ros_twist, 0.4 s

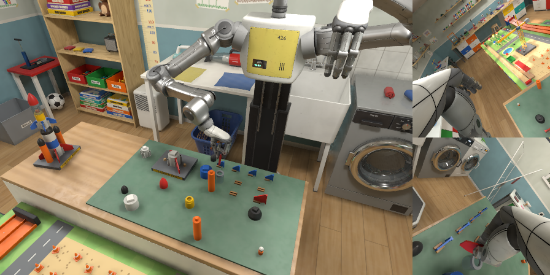R 535 -85 112, 19 5 -98, -26 97 0, 0, tips 17 41 134, 18 56 136, 7 49 67, -11 47 60. L 631 238 595, 0 0 -100, -100 0 0, 104, tips 9 10 133, 25 -112 135, 7 -113 135, -11 -113 131. Base. Camera 1328 198 830, -74 -32 -59, -39 92 -1

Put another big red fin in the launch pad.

right_twist: {linear: {x: -0.023, y: -0.173, z: 0.023}, angular: {x: 0.01, y: -0.01, z: -1.10}}
right_gripper: {position: 0.000}
right_thumb: {thumb_x: 0.000, thumb_y: 0.000, thumb_z: 0.000}
right_index: {index_x: 0.000, index_y: 0.000, index_z: 0.000}
right_middle: {middle_x: 0.000, middle_y: 0.000, middle_z: 0.000}
right_ring: {ring_x: 0.000, ring_y: 0.000, ring_z: 0.000}
left_twist: {linear: {x: 0.000, y: -0.001, z: 0.000}, angular: {x: 0.00, y: 0.00, z: 0.00}}
left_gripper: {position: 0.104}
left_thumb: {thumb_x: 0.000, thumb_y: 0.000, thumb_z: 0.000}
left_index: {index_x: 0.000, index_y: 0.000, index_z: 0.000}
left_middle: {middle_x: 0.000, middle_y: 0.000, middle_z: 0.000}
left_ring: {ring_x: 0.000, ring_y: 0.000, ring_z: 0.000}
cmd_vel: {linear: {x: 0.000, y: 0.000}, angular: {z: 0.000}}
